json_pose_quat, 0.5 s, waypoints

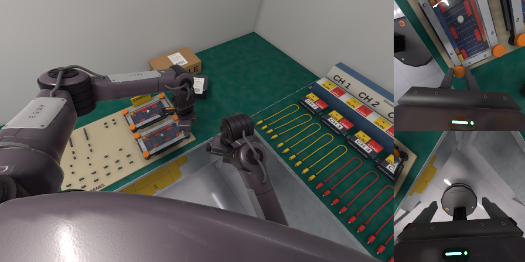R 374 -33 142, 0 0 -100, 0 -100 0, 110. L 509 148 63, 0 0 -100, 98 21 0, 29. Camera 123 16 720, 51 11 -85, 21 -98 0
{"right": {"position": [0.374, -0.033, 0.142], "rotation": [0.001, 1.000, 0.000, -0.001], "gripper": 0.110}, "left": {"position": [0.509, 0.148, 0.063], "rotation": [0.001, -0.630, -0.777, -0.001], "gripper": 0.029}}

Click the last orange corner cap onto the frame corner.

{"left": {"position": [0.507, 0.147, 0.053], "rotation": [0.001, -0.630, -0.776, -0.001], "gripper": 0.023}}
